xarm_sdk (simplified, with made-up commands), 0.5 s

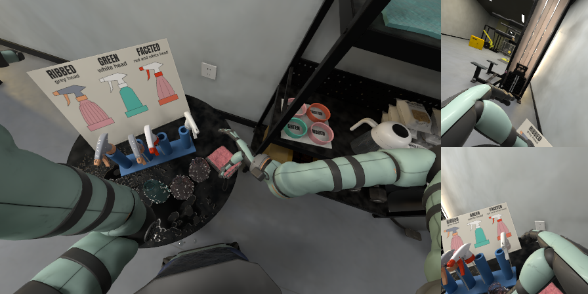R 515 -86 208, 16 85 -50, 98 -19 0, 81, tips 11 -30 90, 18 108 91, 3 110 92. L 552 231 485, 93 -1 -36, 0 -100 3, 81, tips 13 10 103, 18 -89 104, 3 -89 105. Base. Head -12 34. Camera 334 -19 636, 41 -16 -90, -17 -98 10
right.set_servo_cartesian([514.9, -86.2, 208.2, -180.0, -60.0, 79.3])
right.set_gripper_position(850)
right.move_thumb(11.2, -30.4, 90.0)
right.move_index(17.7, 108.5, 91.3)
right.move_middle(3.3, 110.2, 91.6)
left.set_servo_cartesian([552.0, 230.5, 485.3, 175.0, -69.1, 4.5])
left.set_gripper_position(850)
left.move_thumb(12.7, 10.3, 103.3)
left.move_index(17.8, -89.0, 104.3)
left.move_middle(3.4, -89.5, 105.3)
base.move(0.0, 0.0, 0.0)
head.move(-11.6, 34.4)

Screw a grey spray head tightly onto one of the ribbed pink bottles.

right.set_servo_cartesian([513.3, -90.6, 170.3, -179.9, -60.1, 80.7])
right.move_thumb(12.7, -18.3, 98.8)
right.move_index(17.7, 93.7, 101.3)
right.move_middle(3.3, 95.7, 101.3)
left.set_servo_cartesian([570.5, 214.4, 471.4, 195.0, -59.0, -23.0])
left.set_gripper_position(618)
left.move_thumb(12.9, -6.2, 104.9)
left.move_index(17.7, -75.5, 105.4)
left.move_middle(3.4, -74.9, 105.2)
